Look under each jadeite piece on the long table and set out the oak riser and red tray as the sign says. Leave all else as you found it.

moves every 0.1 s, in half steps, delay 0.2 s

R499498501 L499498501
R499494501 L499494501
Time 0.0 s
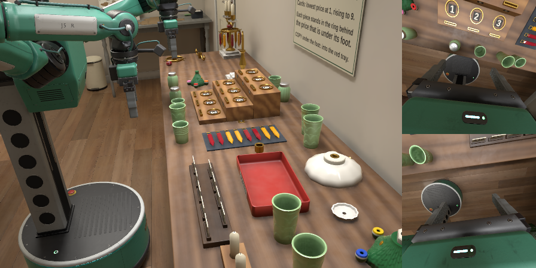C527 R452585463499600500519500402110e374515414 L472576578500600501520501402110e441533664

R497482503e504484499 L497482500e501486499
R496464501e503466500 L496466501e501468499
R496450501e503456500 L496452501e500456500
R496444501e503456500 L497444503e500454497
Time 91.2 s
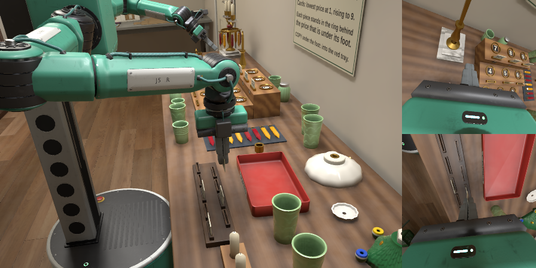C527 R510605423501600501599499512001e425535384 L515592651569571485506473404000e400539707

R501498616504500501500
R501498616
R501498613503500500500e577520522
R502500615503498500500e582518528
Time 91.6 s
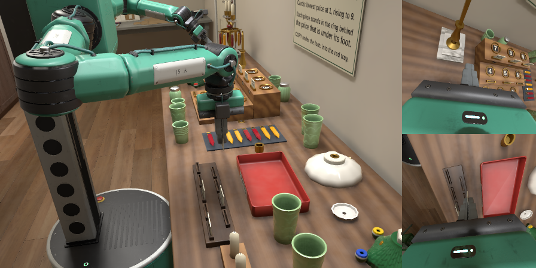C527 R511605447500600503599500512001e437539386 L515592651569571485506473404000e400539707

R502498615503498500500e589520538
R499498615504500501500e589524543
R499498615e591524550
R501498613504500501500e591522556
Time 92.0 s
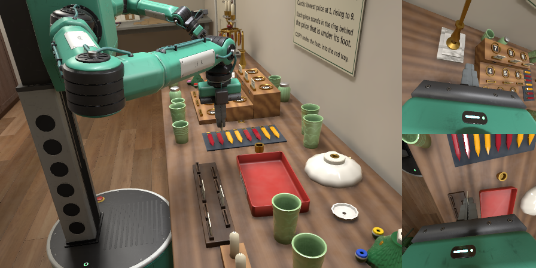C527 R511605471500600505599500513001e454543392 L515592651569571485506473404000e400539707

R501498613e591522565
R502498615503498500500e588520567
R501498613504500499500
R501498613504500499500
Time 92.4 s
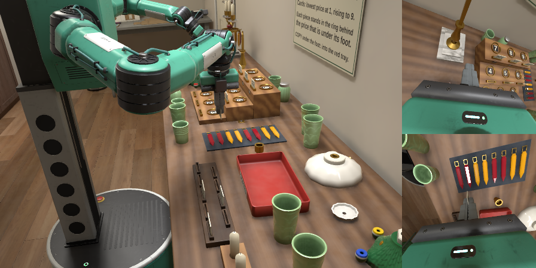C527 R511604495499600507599500512001e473548404 L515592651569571485506473404000e399539707

R501496613
R501496613504500501500
R501498613504500501500e564514594
R502498612e559508594
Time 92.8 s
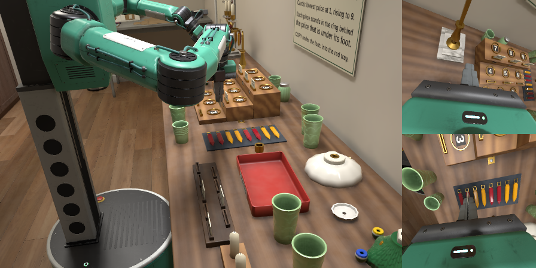C527 R512604519499600509599500513001e490552421 L515592651569571485506473404000e399539707

R502498612504498499500e553504603
R501498613e546508604
R499498612503500500500
R499498612504500501500
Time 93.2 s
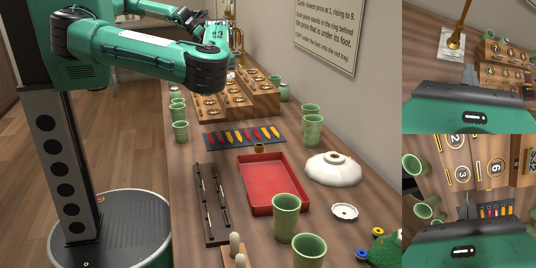C527 R513604543499599511599500513001e503554442 L515592651569571485506473404000e399539707

R501498610
R501498610504500499500
R501496610504500499500
R501496613e508498606
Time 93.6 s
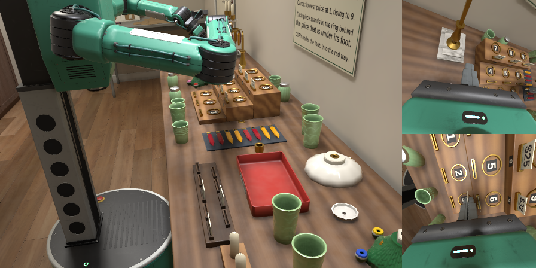C527 R513604567498599512599500513001e510556464 L515592651569571485506473404000e399539707

R501498613503500500500e502494609
R501498610504500499500
R502500606504500499500
R502512586
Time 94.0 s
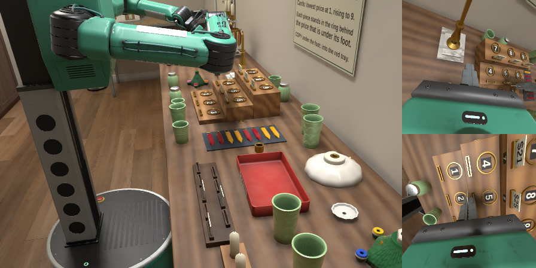C527 R513604591498599514599500513001e511556487 L515592651569571485506473404000e399539707

R502528561503500500500
R502540530
R501542510
R499528499
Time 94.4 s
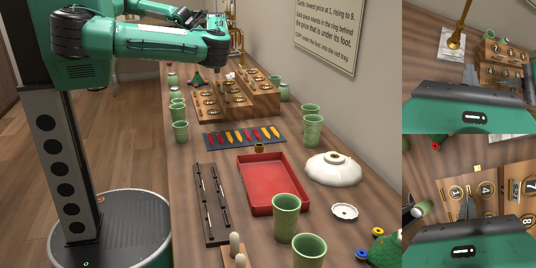C527 R514608608498599515599500513001e509557505 L515592651569571485506473404000e400539707

hold
hold
hold
hold
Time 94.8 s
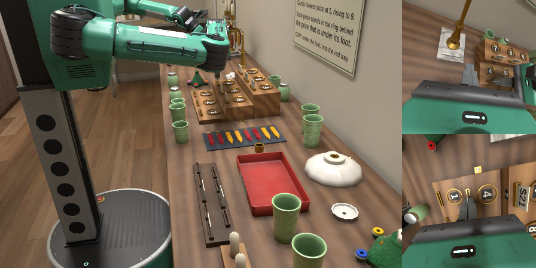C527 R514613608498599516599500513001e507560506 L515592651569571485506473404000e400539707

R500498497
R501498496
hold
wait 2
R497500497
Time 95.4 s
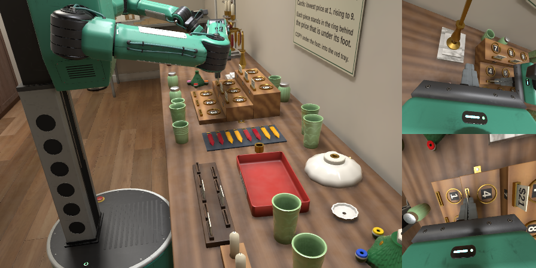C527 R514613608498599516599500513001e508560506 L515592651569571485506473404000e399539707

R499504499
R499506499
R499508499
R499508496
R500506494
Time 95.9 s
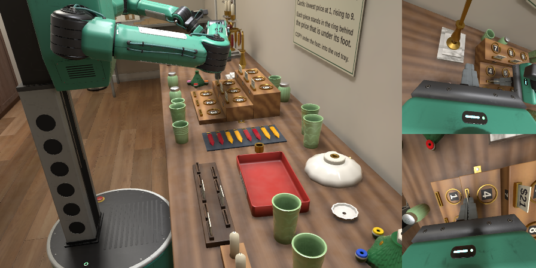C527 R514615608498599516599500513001e507561506 L515592651569571485506473404000e399539707

R499508493497500500500
R500512494490500499500
R499516496482500499500
R500498497504500501500
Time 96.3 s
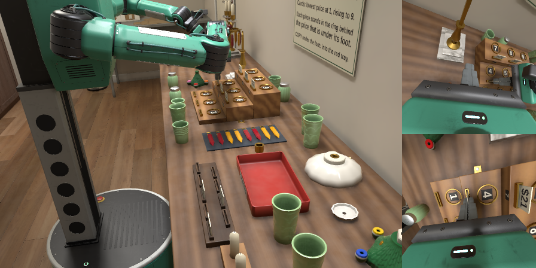C527 R514615608498599515599500514001e507561506 L515592651569571485506473404000e399539707

hold
hold
R496498499
hold
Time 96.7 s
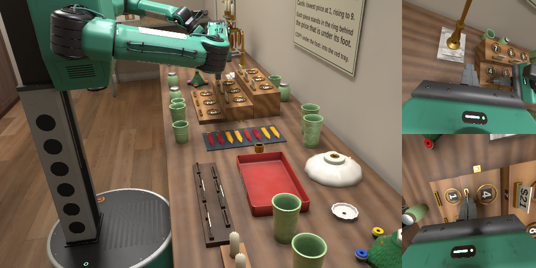C527 R514615608498599516599500514001e507561506 L516592651569571485506473404000e400539707

hold
R499496499
hold
R499494499
hold
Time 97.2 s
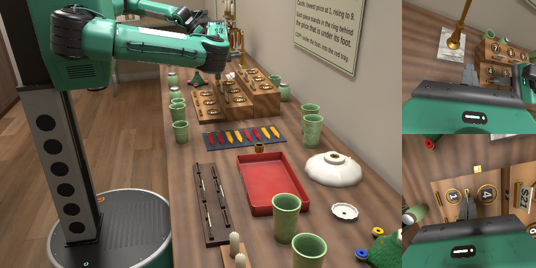C527 R514615608498599516599500514001e507561506 L515592651569571485506473404000e399539707

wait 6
R497498497
hold
R499498496
hold
R499498496
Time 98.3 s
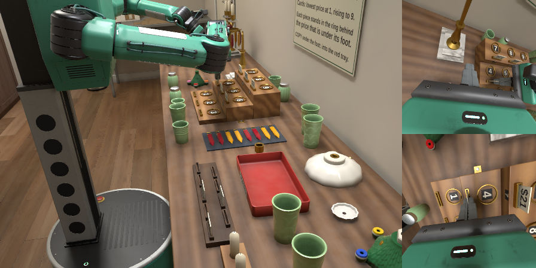C527 R514615608498599516599500514001e507561506 L515592651569571485506473404000e399539707

R499498496
R500498494
hold
R499498496
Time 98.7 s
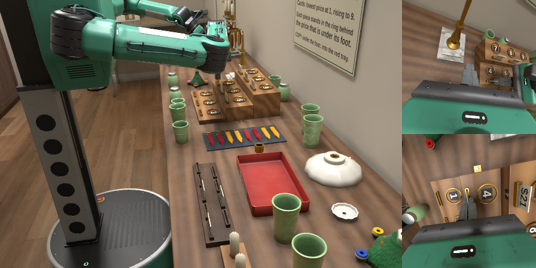C527 R514615608498599516599500514001e507561506 L515592651569571485506473404000e399539707

hold
R499498496
R499498496
R499498496
